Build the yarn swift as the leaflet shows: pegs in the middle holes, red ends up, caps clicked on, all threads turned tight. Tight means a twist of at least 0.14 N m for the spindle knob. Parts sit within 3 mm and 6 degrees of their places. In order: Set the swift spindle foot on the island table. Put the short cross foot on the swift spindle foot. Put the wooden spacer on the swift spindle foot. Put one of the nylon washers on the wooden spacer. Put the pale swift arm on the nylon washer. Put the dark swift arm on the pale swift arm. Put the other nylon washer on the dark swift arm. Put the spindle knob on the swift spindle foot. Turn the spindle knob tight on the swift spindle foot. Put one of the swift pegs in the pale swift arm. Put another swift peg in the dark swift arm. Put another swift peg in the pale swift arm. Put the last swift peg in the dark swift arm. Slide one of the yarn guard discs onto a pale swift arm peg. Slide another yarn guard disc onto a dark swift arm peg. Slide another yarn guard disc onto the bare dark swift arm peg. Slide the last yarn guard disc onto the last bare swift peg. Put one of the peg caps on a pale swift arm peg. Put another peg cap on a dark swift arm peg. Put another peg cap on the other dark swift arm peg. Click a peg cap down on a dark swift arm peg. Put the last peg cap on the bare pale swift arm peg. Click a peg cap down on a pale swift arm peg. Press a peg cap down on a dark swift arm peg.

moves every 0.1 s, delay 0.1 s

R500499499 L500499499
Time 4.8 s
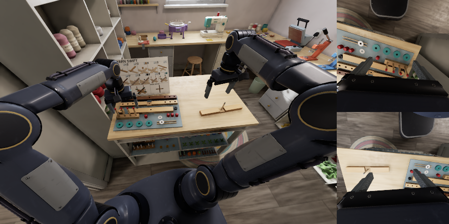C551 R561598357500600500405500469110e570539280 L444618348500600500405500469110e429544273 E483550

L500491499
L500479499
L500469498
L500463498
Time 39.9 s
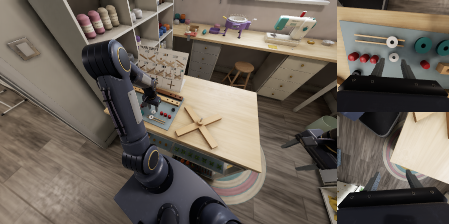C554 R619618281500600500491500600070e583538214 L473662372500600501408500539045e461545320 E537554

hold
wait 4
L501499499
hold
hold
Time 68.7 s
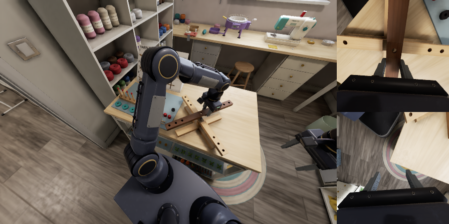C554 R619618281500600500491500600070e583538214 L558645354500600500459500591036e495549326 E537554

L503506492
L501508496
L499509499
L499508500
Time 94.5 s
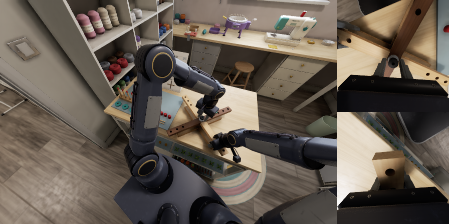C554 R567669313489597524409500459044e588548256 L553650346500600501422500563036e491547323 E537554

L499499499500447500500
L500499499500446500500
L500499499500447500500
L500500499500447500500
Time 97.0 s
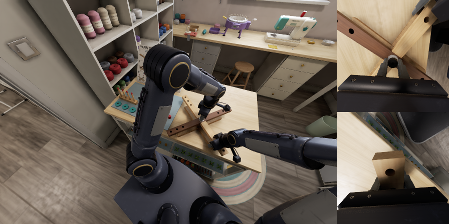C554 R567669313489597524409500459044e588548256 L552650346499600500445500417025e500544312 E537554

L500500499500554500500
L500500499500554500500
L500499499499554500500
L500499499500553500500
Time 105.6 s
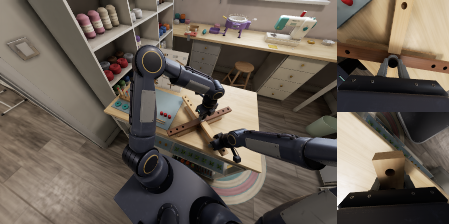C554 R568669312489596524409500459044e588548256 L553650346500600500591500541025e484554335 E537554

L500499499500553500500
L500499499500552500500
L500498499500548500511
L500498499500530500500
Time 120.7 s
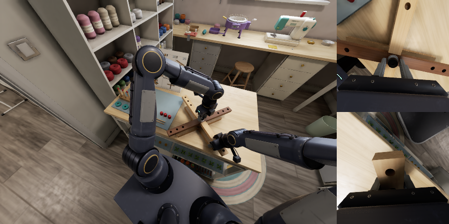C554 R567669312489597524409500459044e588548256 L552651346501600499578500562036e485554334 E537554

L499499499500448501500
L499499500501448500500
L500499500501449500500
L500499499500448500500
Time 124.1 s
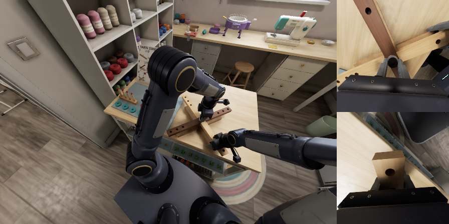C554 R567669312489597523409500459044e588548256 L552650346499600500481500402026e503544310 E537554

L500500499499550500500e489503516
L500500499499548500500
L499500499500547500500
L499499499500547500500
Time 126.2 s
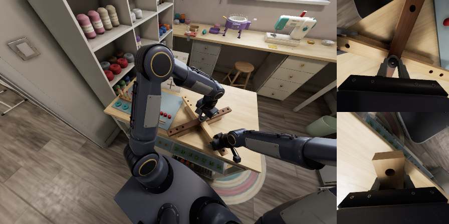C554 R567669312489597523409499459044e588548256 L552650346501600500438500579025e491548325 E537554

hold
hold
L500499499
hold
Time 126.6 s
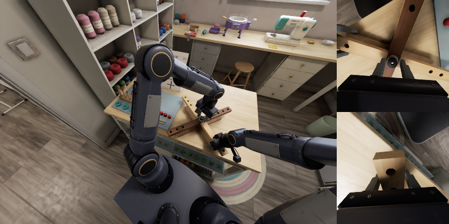C554 R568669313489597523409499459062e588548256 L552651346501600500438500579040e490548325 E537554

R499500499
L500499499500499500500
hold
L499500499
hold
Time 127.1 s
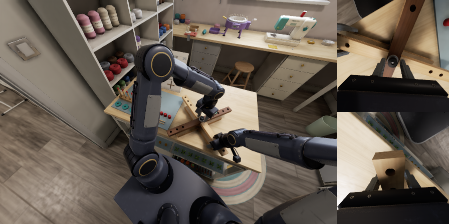C554 R567669312489597523409499459062e588548256 L552650346500600500438500578040e491548325 E537554

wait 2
L500499499
R500492499 L499492499500499500500
R500480499 L499481499
R499466499 L489475504501499501484
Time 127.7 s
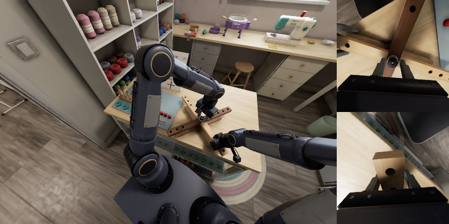C554 R567668312489597523409499459062e588548255 L552649346500600500437500578040e490548324 E537554

R499456499500500499500 L471478511
R506452495499501499508 L458483517500500500500
R518456488498502499500 L453487519
R529462481496503498500 L452489519
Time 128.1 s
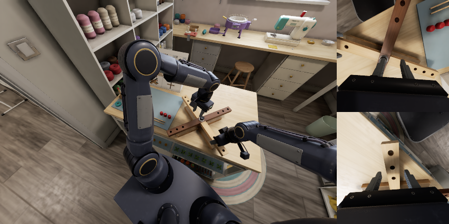C554 R569651312490597523409500459062e588542241 L542640351500600501437499577038e480544320 E537554

R534465478495503498500 L453490519
R536469477495503498500 L453492519
R539473475494504498500 L453494519500499500500
R541474474494505498500 L452496519
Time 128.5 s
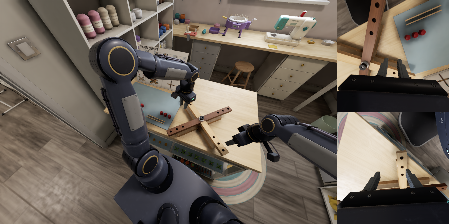C554 R583635303494598518407501464070e587539224 L521636359500600500437500577024e467541315 E537554

R541475473494504498500 L451497519
R541477473494504498500 L451496519
R539480475494504498500 L453496519
R537483476494504498500 L452497520
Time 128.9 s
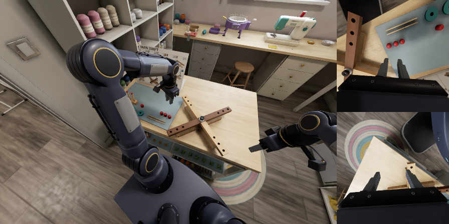C554 R601624292497599510405500470070e586539215 L499635368501600500436500577024e459540310 E537554

R534488477495504498500 L452497520
R529492480496503498500 L452496519
R521495485497502499500 L452496519500499501500
R513497491 L451498520
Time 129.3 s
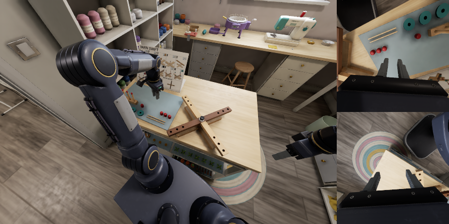C554 R616618283500600502403500475070e585539212 L478633376501600500436500577024e456541309 E537554

R505499496499501499500 L453500519
R501499498 L451502519
R499499499499500500500 L452504519
L454505518
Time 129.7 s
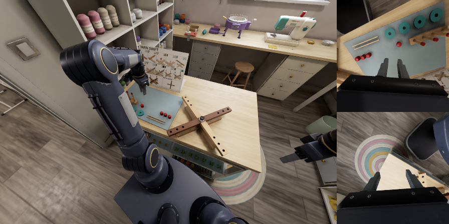C554 R619618281501600500403501476070e586539212 L457633385500600500435500576024e455543313 E537554

L458504516
R500500499 L468503512501499500500
L477502509
L487500505
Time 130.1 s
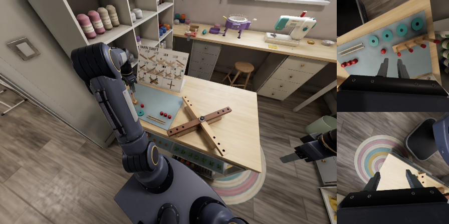C554 R619617281500600500403500476070e586539213 L439636392500600500435500576024e454547321 E537554

hold
L499499499
hold
hold
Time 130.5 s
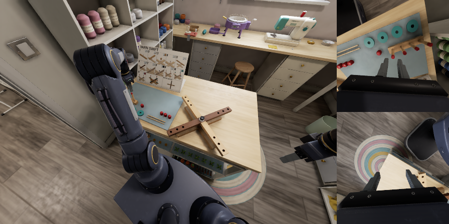C554 R619618281500600500403500476070e586539213 L435636393500600500435500576024e453548322 E537554

L500509499500501500500
L500518499
L500522499
L500520499
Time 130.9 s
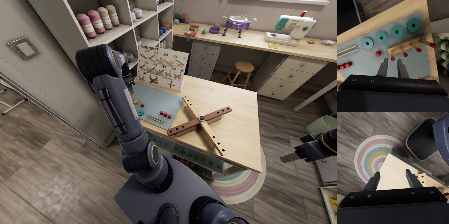C554 R619618281500600500403500476070e586539213 L435641393500600500435500576024e453549324 E537554

L500517499
L500513499500500500476
L500508499
L500503499
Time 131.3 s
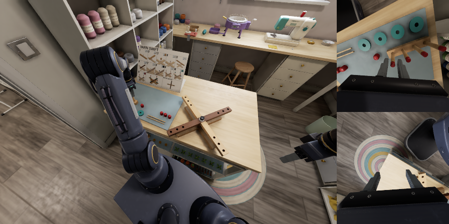C554 R619618281500600500403500476070e586539213 L435649393500600500435500576024e453551327 E537554

hold
hold
hold
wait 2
L500486499
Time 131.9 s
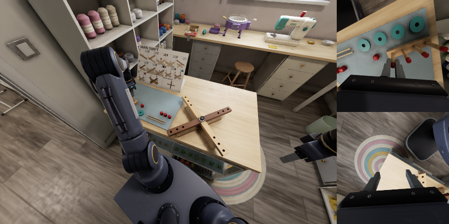C554 R619618281500600500403500476070e586539213 L435649393500600500435500576011e452552327 E537554

L502473498
L510465492
L519465486
L530474479
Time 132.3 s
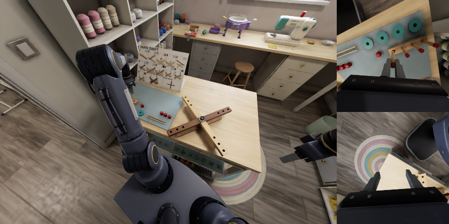C554 R619618281500600500403500476070e586539213 L437640392500600500435500576011e453548322 E537554

L539484473500499500500
L544488470
L544489469499499500500
L544489470
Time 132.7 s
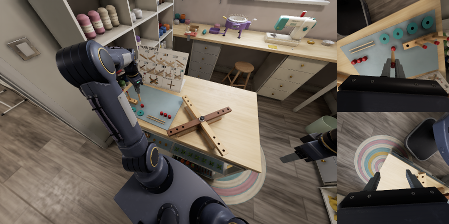C554 R619618281500600500403500476070e586539213 L453631382499600501435499576011e454541310 E537554

L544490470499499499500
L543492470500498499500
L543494470
L545495470
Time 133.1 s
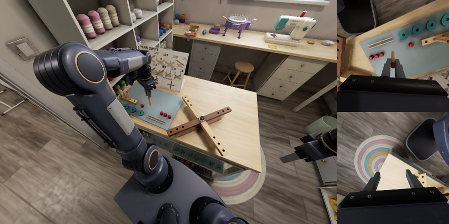C554 R619618281500600500403500476070e586539213 L473627370500600500433499574011e453539300 E537554

L545496470499499500500
L545495470
L543495470500499499500
L543495470500499499500
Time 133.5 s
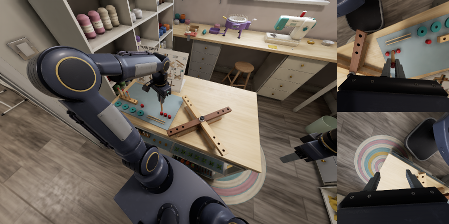C554 R619618281500600500403500476070e586539213 L493625357499600500432499574011e452538297 E537554

L544496470
L545496470499499500500
L545496469
L543495470500499499500
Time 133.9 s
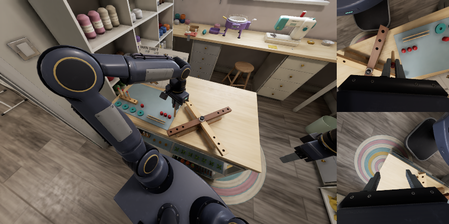C554 R619618281500600500403500476070e586539213 L513624344499600500431499573011e454538300 E537554

L544495470500499499500
L545496470500499499500
L545498470
L544499470500499500500e531504519
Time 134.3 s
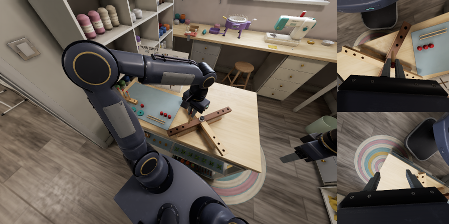C554 R619618281500600500403500476070e586539213 L533622332499600500430499572011e463539307 E537554

L543501470
L543502471500499499500
L543502471500499499500
L540502472
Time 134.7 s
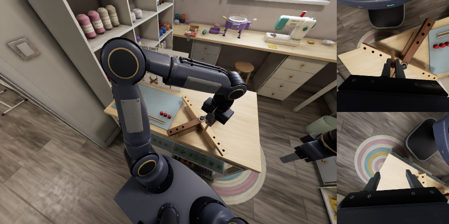C554 R619618281500600500403500476070e586539213 L552622319499600500429499571011e478541315 E537554

L535502476500499499500
L525501483500499499500
L516501488
L508500494
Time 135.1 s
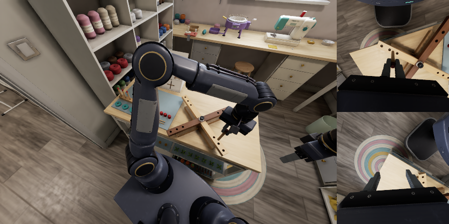C554 R619618281500600500403500476070e585539213 L568623309499600500428499569011e493543316 E537554

hold
L498499500
hold
hold
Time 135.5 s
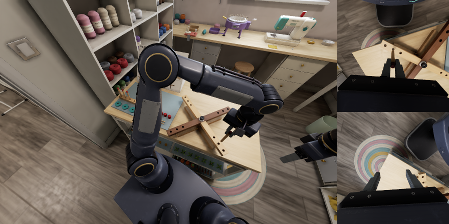C554 R619618281500600500403500476070e585539213 L570623308500600500428500569011e495544315 E537554

hold
hold
L498500500
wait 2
L499499500
hold
L499504500
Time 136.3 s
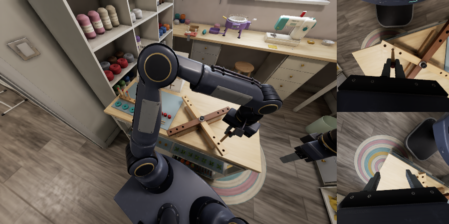C554 R619618281500600500403500476070e585539213 L570623308500600500428500569011e495544315 E537554

L499514500
L498519500
L498516499
L499512499
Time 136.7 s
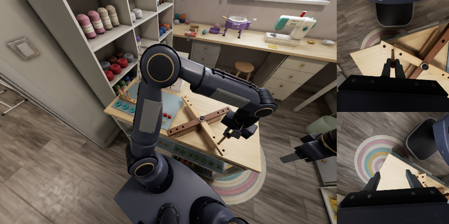C554 R619618281500600500403500476070e585539213 L570629308500600500428500569011e496544316 E537554

L499510499
L499509500
L499509500
L499507500
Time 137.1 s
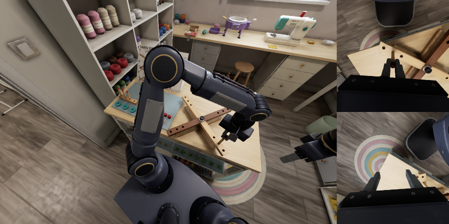C554 R619618281500600500403500476070e585539213 L570634308500600500428500570011e498545317 E537554

hold
hold
L498500499
hold
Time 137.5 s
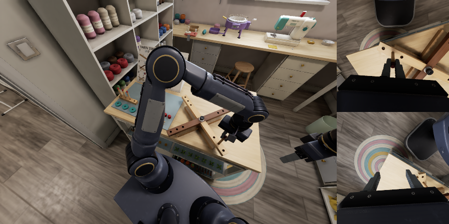C554 R619618281500600500403500476070e585539213 L570636308500600500428500569011e499546317 E537554

hold
L499499500500500500513
hold
hold
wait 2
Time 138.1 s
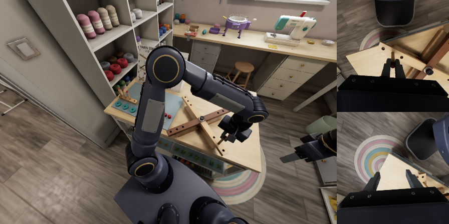C554 R619618281500600500403500476070e585539213 L570636308500600500428500569018e499546317 E537554

hold
hold
hold
hold
L499485499
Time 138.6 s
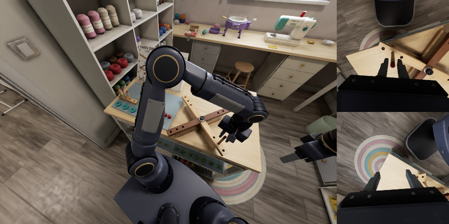C554 R619618281500600500403500476070e585539213 L570636308500600500428500569024e499546317 E537554

L497473501
L484473510500499499500
L469479520500498500500
L458487526499497500500
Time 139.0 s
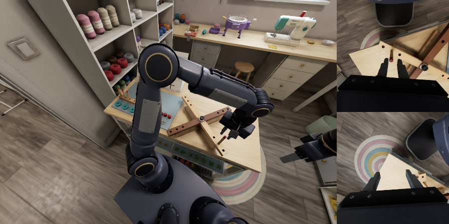C554 R619618281500600500403500476070e585539213 L567627310500600500428500569024e493543316 E537554

L453494529500497500500
L451496530500496500500
L453497529500496500500
L454498529500497501500
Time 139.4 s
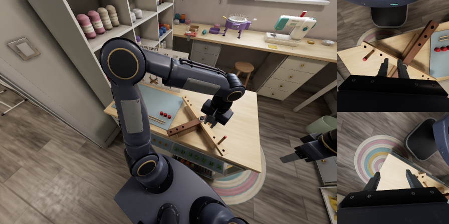C554 R619618281500600500403500476070e586539213 L548623322501600500424501565024e474540313 E537554

L454499529500497501500
L452500530500497501500
L452502530500497500500
L454503529500497500500
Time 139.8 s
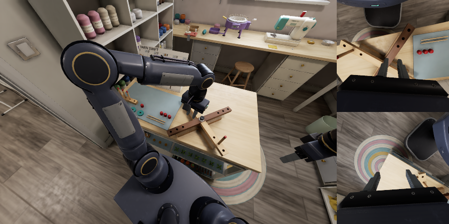C554 R619618281500600500403500476070e586539213 L527623335500600499421501562024e459539305 E537554

L453503529501496501500
L452503530501496501500
L452503530500497500500
L453503530500497500500
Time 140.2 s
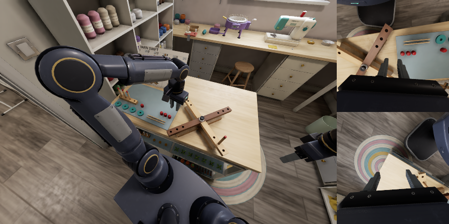C554 R619618281500600500403500476070e586539213 L507625347500600500418500557024e452538298 E537554

L454503529501497501500
L454503529501497501500
L453503529500497500500
L452503530500496500500
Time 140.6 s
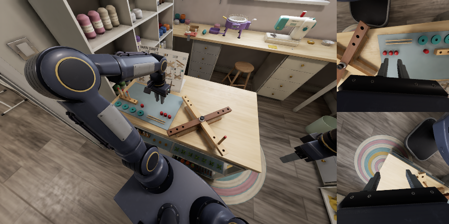C554 R619618281500600500403500476070e586539213 L486626360501600500416501554024e451538297 E537554

L453503530501496501500
L454504529501497501500
L454505529501497500500
L454507528501497500500
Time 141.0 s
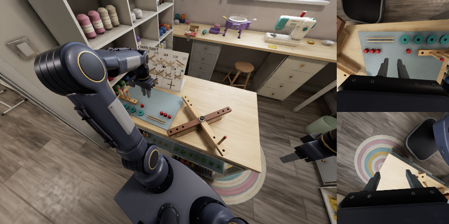C554 R619618281500600500403500476070e586539213 L465628374500600499413501549024e453539302 E537554

L453508529500496501500
L454509529500496501500
L455509529501497500500
L459508525501497500500
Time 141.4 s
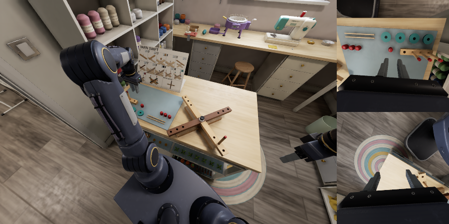C554 R619618281500600500403500476070e586539213 L444632386500600499410500544024e455544315 E537554

L464507522
L472506517501498500500e491516520
L482504511
L491501505
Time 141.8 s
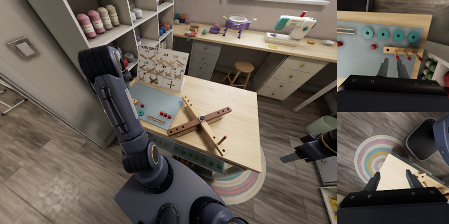C554 R619617281500600500403500476070e586539213 L429635396501600500409501541024e452551326 E537554

hold
hold
hold
hold
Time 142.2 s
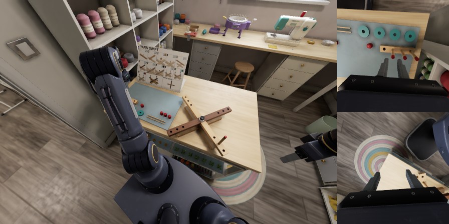C554 R619617281500600500403500476070e586539213 L426636398501600500409500541024e451552328 E537554

L501498498
hold
hold
hold
L500509499500499500500
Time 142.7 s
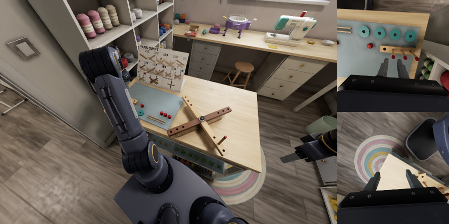C554 R619617281500600500403500476070e586539213 L426636397500600500409500541024e451552327 E537554

L500518499
L500522499
L500521499500500501500
L500517499
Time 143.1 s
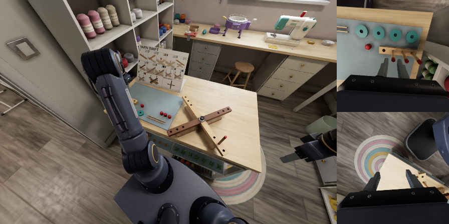C554 R619617281500600500403500476070e586539213 L426642397500600500408500540024e451554329 E537554

L500513498500500500476
L500507499
L500503499
hold
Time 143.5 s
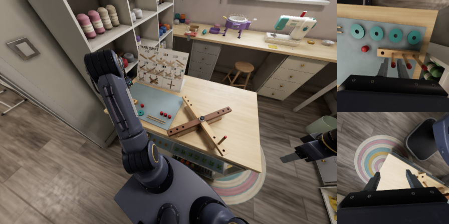C554 R619617281500600500403500476070e586539213 L426649397500600500408500540024e451555331 E537554

hold
hold
hold
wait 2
L500486499
